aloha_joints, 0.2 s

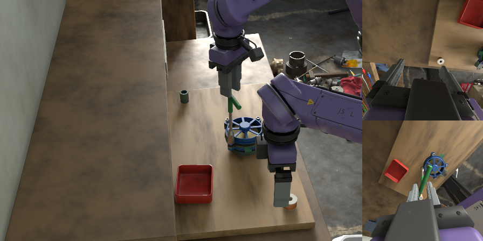R joints 158 -8 29 76 26 -97 100, 489 -23 245, 0 0 -100, -65 -76 0, 24. L joints 170 48 30 114 -14 -103 70, 410 261 206, 0 0 -100, 0 -100 0, 94. Torso joints 607. Base. Camera 538 1027 982, 6 -78 -62, -100 -1 -7
[2.958, 0.830, 0.531, 1.994, -0.245, -1.802, 1.225, 1.00, 2.761, -0.138, 0.508, 1.332, 0.451, -1.696, 1.754, 0.26, 0.607, 0.000, 0.000, 0.000]

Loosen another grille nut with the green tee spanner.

[2.959, 0.830, 0.531, 1.994, -0.243, -1.803, 1.225, 1.00, 2.772, -0.160, 0.481, 1.354, 0.470, -1.661, 2.202, 0.26, 0.607, 0.000, 0.000, 0.000]
